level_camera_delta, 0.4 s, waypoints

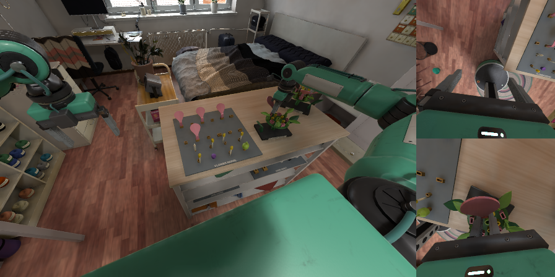R 364 469 600, 0 100 0, 68 0 73, 14. L -330 306 264, 0 100 0, 93 0 36, 110. Base. Camera 1448, 1 76 65, 100 -1 0

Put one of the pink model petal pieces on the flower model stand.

R500510500500499500495 L500499500500500500500 B500500500
